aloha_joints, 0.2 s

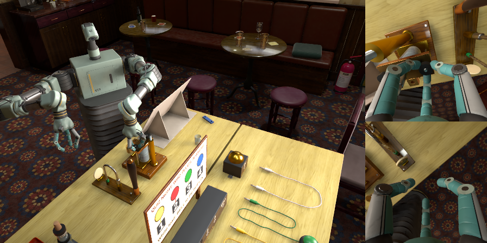R joints 95 61 -80 125 -138 117 -25, 465 -300 209, 33 -6 -94, -62 -77 -16, 53, tips 0 -34 146, 30 17 147, -30 17 146. L joints 104 1 -109 57 -98 98 -23, 594 -11 168, 0 0 -100, 70 -72 0, 22, tips 0 18 145, 16 -11 145, -18 -7 146. Torso joints 317. Base. Camera 1636 -290 1085, -71 38 -59, 49 87 -3
[1.807, 0.016, -1.910, 1.002, -1.711, 1.708, -0.405, 0.15, 0.000, 0.018, 0.145, 0.016, -0.011, 0.145, -0.018, -0.007, 0.146, 1.654, 1.057, -1.404, 2.190, -2.413, 2.036, -0.438, 0.37, 0.000, -0.034, 0.146, 0.030, 0.017, 0.147, -0.030, 0.017, 0.146, 0.317, 0.000, 0.000, 0.000]

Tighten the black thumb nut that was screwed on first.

[1.812, 0.018, -1.916, 1.003, -1.694, 1.702, -0.748, 0.05, 0.000, -0.003, 0.134, -0.009, 0.007, 0.127, 0.012, 0.005, 0.127, 1.654, 1.058, -1.404, 2.192, -2.413, 2.035, -0.437, 0.38, 0.000, -0.034, 0.146, 0.030, 0.017, 0.147, -0.030, 0.017, 0.146, 0.317, 0.000, 0.000, 0.000]
